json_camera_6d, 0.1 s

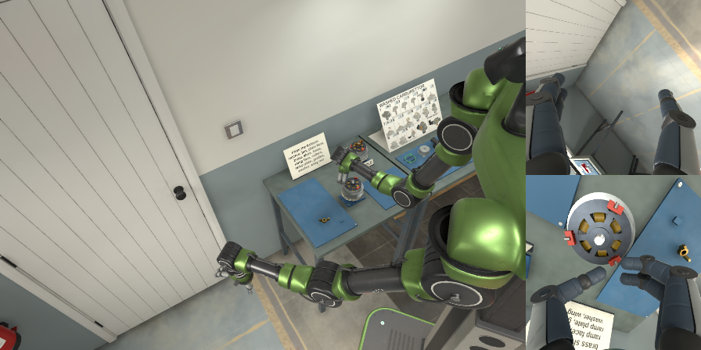R 417 29 1620, 15 72 68, -47 66 -59, 17, tips 0 -18 130, 12 17 131, -12 15 130. L -114 424 1260, -29 51 81, 86 52 -1, 126, tips 0 75 145, 12 -74 147, -12 -74 147. Base. Camera 2184, -15 -69 -71
{"right": {"position": [0.417, 0.029, 1.620], "rotation": [0.869, 0.230, -0.439, -0.471, 0.656, -0.590], "gripper": 0.017, "thumb": [0.000, -0.018, 0.130], "index": [0.012, 0.017, 0.131], "middle": [-0.012, 0.015, 0.130]}, "left": {"position": [-0.114, 0.424, 1.260], "rotation": [0.425, -0.691, 0.585, 0.857, 0.515, -0.014], "gripper": 0.126, "thumb": [0.000, 0.075, 0.145], "index": [0.012, -0.074, 0.147], "middle": [-0.012, -0.074, 0.147]}, "base": [0.000, 0.000, 0.000]}

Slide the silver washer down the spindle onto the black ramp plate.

{"right": {"position": [0.449, 0.008, 1.605], "rotation": [0.857, 0.251, -0.450, -0.493, 0.657, -0.571], "gripper": 0.017, "thumb": [0.000, -0.018, 0.130], "index": [0.012, 0.017, 0.130], "middle": [-0.012, 0.017, 0.130]}, "left": {"position": [-0.114, 0.424, 1.260], "rotation": [0.425, -0.690, 0.585, 0.856, 0.516, -0.013], "gripper": 0.126, "thumb": [0.000, 0.075, 0.145], "index": [0.012, -0.074, 0.147], "middle": [-0.012, -0.074, 0.147]}, "base": [0.000, 0.000, 0.000]}
